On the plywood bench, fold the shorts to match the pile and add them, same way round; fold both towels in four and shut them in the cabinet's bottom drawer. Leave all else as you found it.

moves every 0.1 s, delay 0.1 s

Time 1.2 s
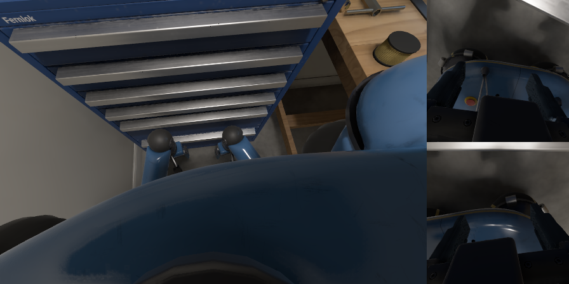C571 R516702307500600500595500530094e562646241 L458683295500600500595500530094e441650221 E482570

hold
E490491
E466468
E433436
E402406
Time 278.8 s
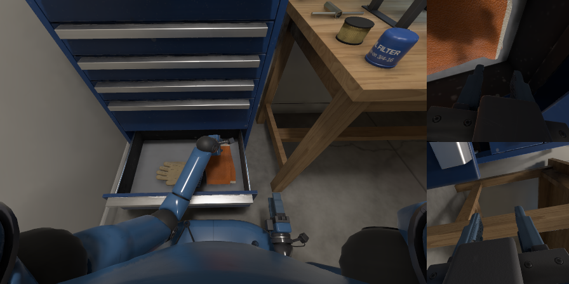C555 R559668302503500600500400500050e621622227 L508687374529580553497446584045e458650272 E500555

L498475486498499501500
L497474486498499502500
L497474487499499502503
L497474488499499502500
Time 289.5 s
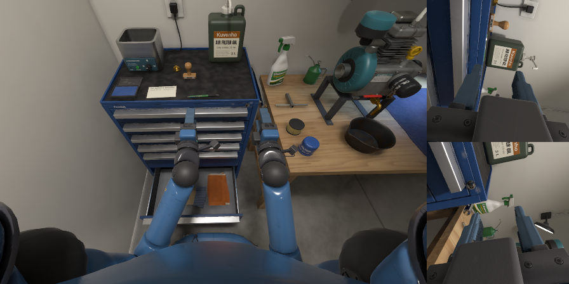C555 R543613359500500600500400500050e555655232 L479613359500500600500400500048e444656242 E500555

R500476500e500480502 L500477500e501480501
R500479500e500480500 L500479500e500480500
R500480500e500480500 L500480499e500480499
R500481500e500480499 L500480499e500480499
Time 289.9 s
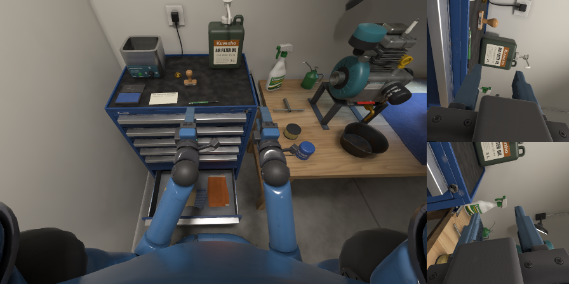C555 R543612359500500600500400500050e555656233 L479612359500500600500400500048e444656243 E500555

R500481500e500480499 L500480500e500480499
R500480500e500480500 L500480500e500480500
R500479500e500480500 L500480500e500480500
R500479499e500480500 L500480500e500480500
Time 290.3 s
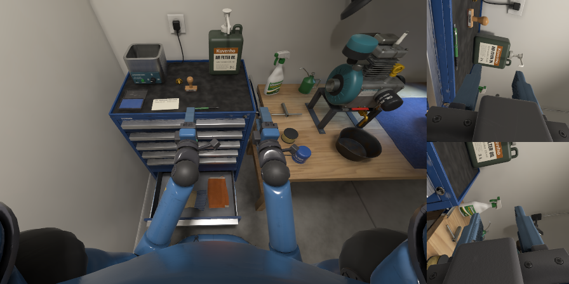C555 R543612359500500600500400500050e555655233 L479612359500500600500400500048e444656243 E500555

R500480499e500480499 L500480500e500480500
R500483500e500480498 L500482500e499480498
R500488500e501481496 L500487500e498481496
R500494500e501489497 Le498490497
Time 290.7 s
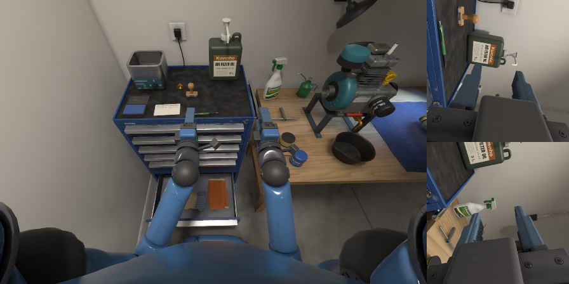C555 R543613359500500600500400500050e555655233 L479613359500500600500400500048e444656242 E500555

hold
L500499500
hold
R500499500
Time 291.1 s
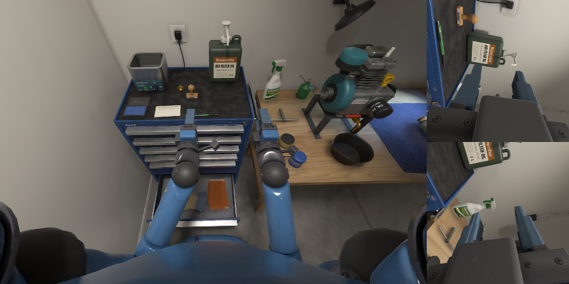C555 R543614359500500600500400500050e555654232 L479614359500500600500400500048e443655242 E500555

hold
B499499496
B497497489
B493494479
B490491470
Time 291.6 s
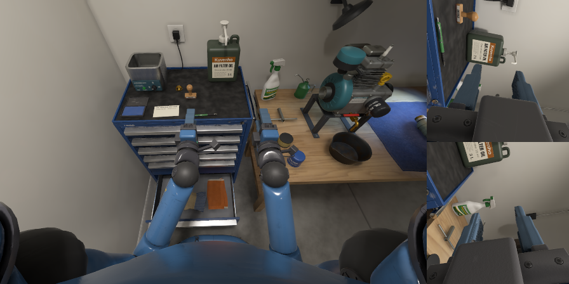C555 R543614359500500600500400500050e555654232 L479614359500500600500400500048e444655241 E500555

B488489462
B486487454
B483485446
B480483440
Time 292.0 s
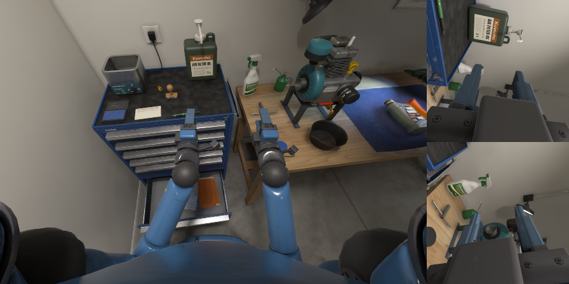C555 R543614359500500600500400500050e555654232 L479614359500500600500400500048e443655242 E500555

B479482434
B478481429
B476480426
B475479424
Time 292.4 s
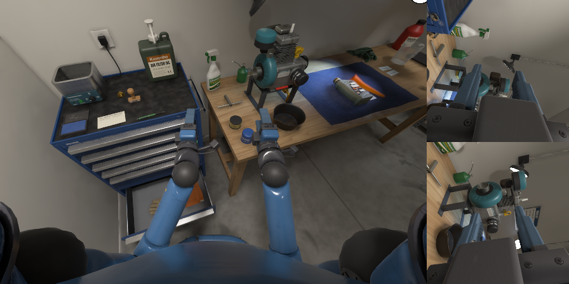C555 R543614359500500600500400500050e555654232 L479614359500500600500400500048e443655242 E500555

B475479422
B475479421
B475479422
B475480424
